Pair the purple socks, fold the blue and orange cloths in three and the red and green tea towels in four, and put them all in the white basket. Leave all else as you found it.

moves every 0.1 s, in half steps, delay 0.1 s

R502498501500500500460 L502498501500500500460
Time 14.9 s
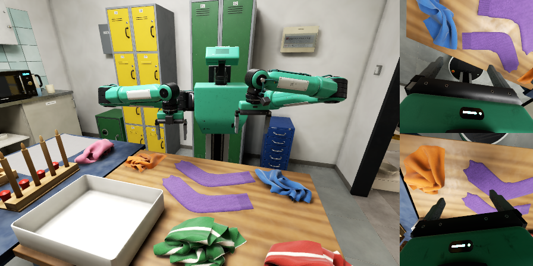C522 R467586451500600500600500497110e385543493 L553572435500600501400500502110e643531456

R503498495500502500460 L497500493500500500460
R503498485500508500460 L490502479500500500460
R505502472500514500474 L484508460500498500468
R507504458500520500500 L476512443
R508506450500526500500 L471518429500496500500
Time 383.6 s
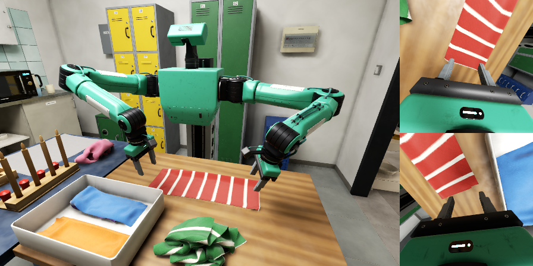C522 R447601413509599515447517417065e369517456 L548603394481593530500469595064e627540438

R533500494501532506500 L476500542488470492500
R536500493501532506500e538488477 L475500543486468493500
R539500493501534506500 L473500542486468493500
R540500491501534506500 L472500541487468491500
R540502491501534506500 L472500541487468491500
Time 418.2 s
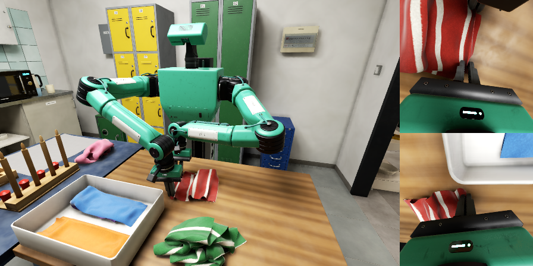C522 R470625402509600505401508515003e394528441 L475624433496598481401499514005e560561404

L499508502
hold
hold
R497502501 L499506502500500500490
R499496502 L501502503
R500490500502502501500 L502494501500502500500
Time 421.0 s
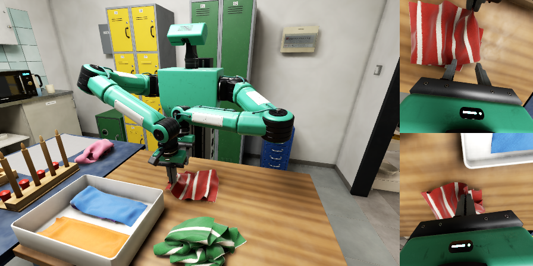C522 R473608401503600508402501521003e398517441 L478606432494598481402498521046e565550402

L499490502
hold
hold
hold
R499492502500498500500 L501486506498502499500
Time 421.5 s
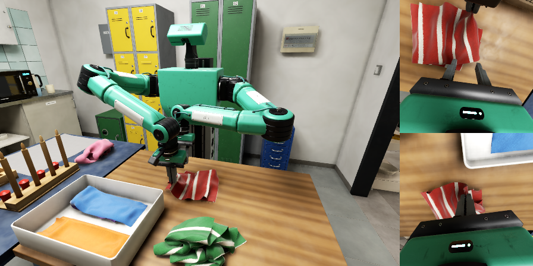C522 R473608401503600508402501521003e398517441 L478605432494598481402498521046e564549402

R496484502500496500500 L505474506498506499500
R495472504498492499500 L515462506500510500500
R494462505497490498500 L525456503503516502500
R494456505497490498500 L538454497505520503500
R494454508495490497500 L551458489508520503500
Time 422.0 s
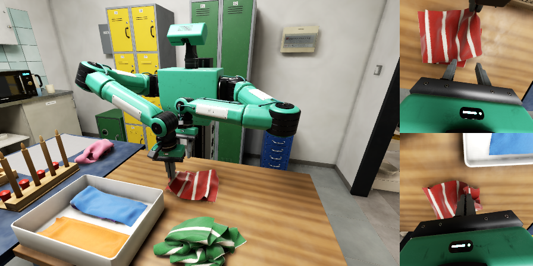C522 R472601401503600507401502515003e396514442 L482597432492598482405497530046e569545402

R496454509495490497500 L557462484508520503500
R494454508495490497500 L559468482508520503500e600482535
R493452510496490495500 L560472480507520505500e597482543
R493448510495490494500 L560474480507522505500
R492444512492486494500 L557476481501524506500
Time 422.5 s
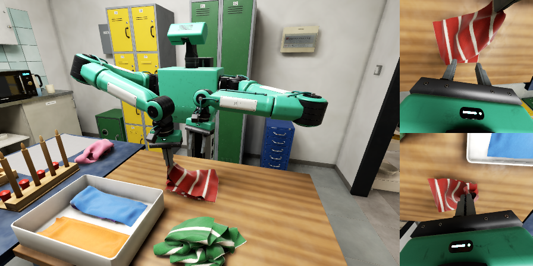C522 R471589403507600503400507506003e391508446 L498588427485598491412491547046e593539410

R492438512487484494500 L552476480495524511500
R490438515486484493500 L550480481490526515500
R491436516486482493500 L547480481487526515500
R490434515483482493500 L544482482487526515500
R490434518483482493500 L542482481486526517500
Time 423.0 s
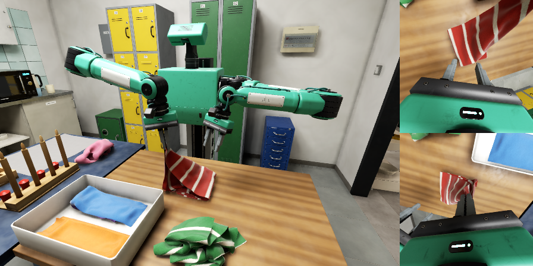C522 R469573406513599493401512490003e382501453 L511583421471595489427486567046e618539427

R488432518484482491500e466476535 L541484482486526517500
R489432519484482491500 L537486484486526517500
R490430518484482491500 L531488487486526517500
R490430518484482491500 L523490487488526518500
R490428518484484491500 L518494488488526518500
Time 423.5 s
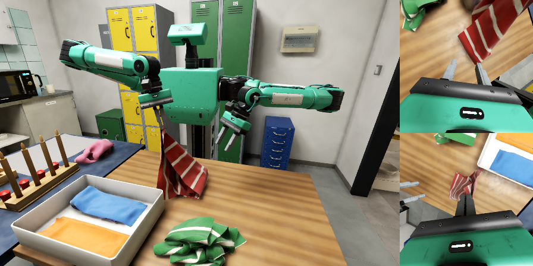C522 R467555410523595480406517471003e373495463 L522579417454588487448485584046e635539449

R490430518483484493500 L514496490488524521500
R490428518483484493500 L510498492487522523500
R492426519483484493500e475488533 L510500492487520523500
R492426519483484493500e477488533 L507502493489520524500
R492428519483484493500e477492530 L506504495489520524500
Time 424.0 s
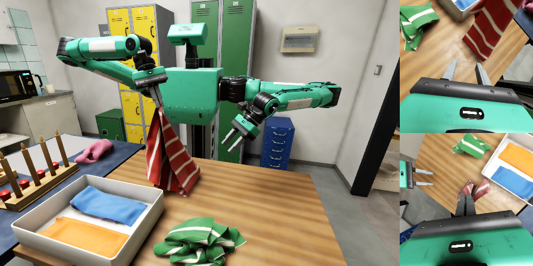C522 R464536414533590470412517455003e364492472 L525579414435575489470487594046e642537464

R490428518483484493500e478496529 L505506496489520524500
R493426517483486493500 L502506497489520524500
R493426517483486493500 L499506497490520522500
R496426517483484493500 L498506499490520522500
R496426517482484495500 L496506499490514522500
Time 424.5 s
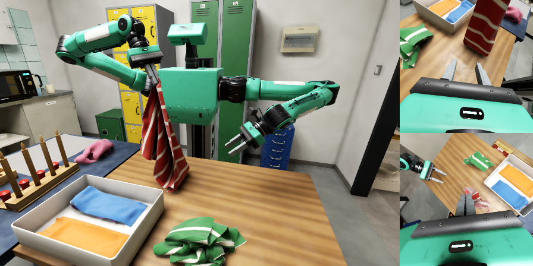C522 R463517418543582462421513441003e359490480 L526581412419558496490492599046e644536470

R497424515479486495500 L496508499492510522500
R497424515477486494500 L496510499494508520500
R497426515479486495500e491494520 L496508499494506520500
R498434513482486495500 L494508501495506518500
R499444512483490496500 L494506501497506515500
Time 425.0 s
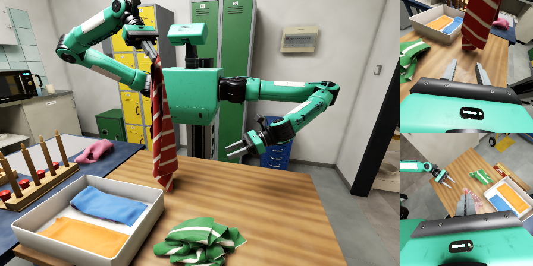C522 R462498421552572454430505429003e355489485 L525584411409542500499498600046e644537470

R499458509488492496500 L494504501496504512500
R498472506491494499500 L496504502497502508500
R498484506
hold
hold
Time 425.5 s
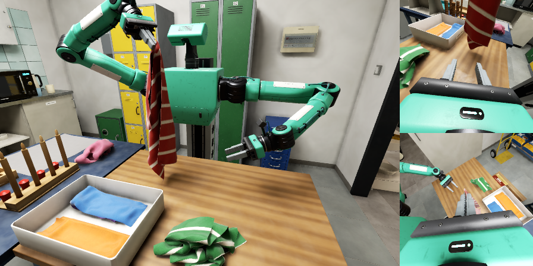C522 R462490423556567451434500425003e355488487 L524585411406534502502500600046e643538469

hold
hold
hold
hold
R498500503
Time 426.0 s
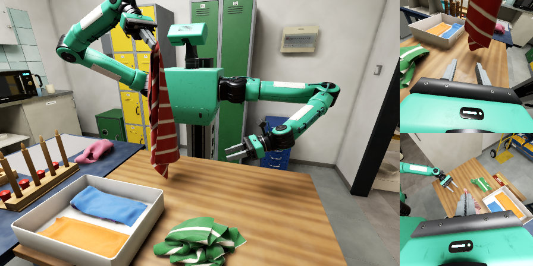C522 R462490423556567451434500425003e355488487 L524585411406535502502500600046e643538469

hold
hold
hold
hold
hold
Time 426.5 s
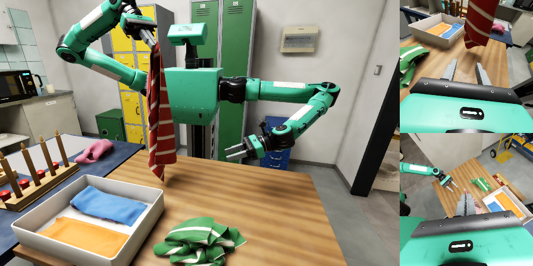C522 R462490423556567451434500425003e355488487 L524585411406535502502500600046e643538469

hold
hold
hold
hold
hold
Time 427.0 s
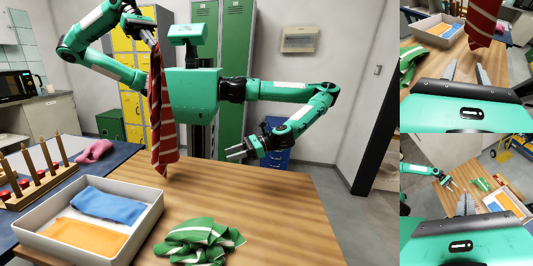C522 R462490423556567451434500425003e355488487 L524585411406535502502500600046e643538469

hold
hold
hold
hold
hold
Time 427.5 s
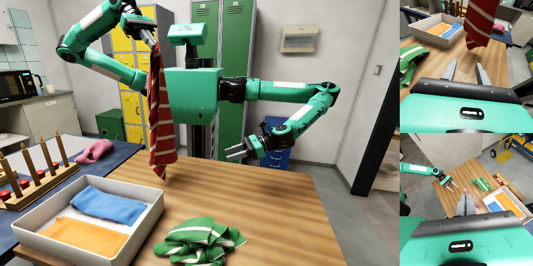C522 R462490423556567451434500425003e355488487 L524585411406535502502500600046e643538469

hold
hold
hold
hold
hold
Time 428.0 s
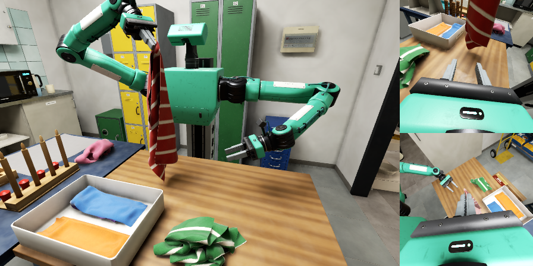C522 R462490423556567451434500425003e355488487 L524585411406535502502500600046e643538469

hold
hold
hold
hold
hold
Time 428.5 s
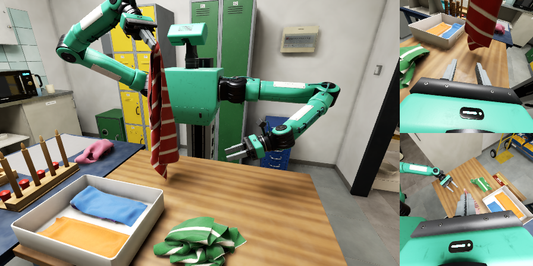C522 R462490423556567451434500425003e355488487 L524585411406535502502500600046e643538469

hold
hold
hold
hold
hold
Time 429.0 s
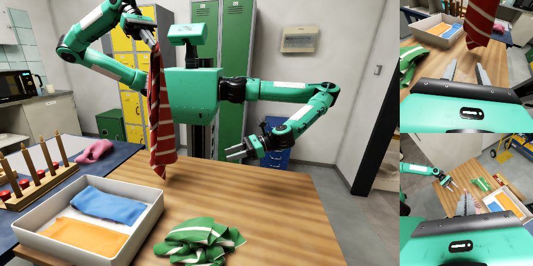C522 R462490423556567451434500425003e355488487 L524585411406535502502500600046e643538469

hold
hold
hold
hold
hold
